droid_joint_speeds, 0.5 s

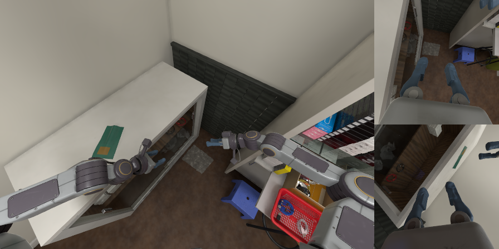R joints 89 61 74 103 22 -23 118, 436 -144 1042, 25 80 -54, -49 59 64, 35. L joints 109 53 69 130 42 12 113, 383 103 1068, 41 -49 -77, -77 -64 0, 35. Torso joints 576. Base. Head -6 60. Camera 227 -6 1603, 49 -5 -87, -10 -99 0

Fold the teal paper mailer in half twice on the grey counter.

[0.00, 0.00, 0.00, -0.01, 0.00, -0.01, 0.00, 0.51, 0.00, -0.01, 0.00, -0.01, 0.00, 0.00, 0.00, 0.52, 0.000, 0.062, 0.109, 0.184, 0.00, 0.00]
